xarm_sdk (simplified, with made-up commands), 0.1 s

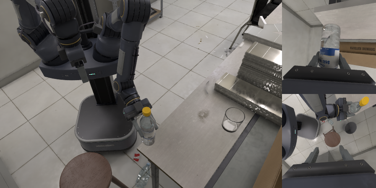R 455 125 368, 0 -1 -100, 92 39 -1, 69. L 555 341 126, 83 42 -38, -45 89 0, 56. Camera 982 340 824, -67 -2 -75, 3 100 -6
right.set_servo_cartesian([454.8, 124.7, 368.2, -179.7, 0.2, 112.7])
right.set_gripper_position(534)
left.set_servo_cartesian([555.5, 340.9, 126.2, -179.8, 67.8, -152.8])
left.set_gripper_position(431)

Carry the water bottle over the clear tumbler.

right.set_servo_cartesian([474.3, 138.5, 348.5, -180.1, 0.0, 97.3])
right.set_gripper_position(510)
left.set_servo_cartesian([547.0, 289.9, 124.5, -179.7, 67.9, -152.8])
left.set_gripper_position(400)
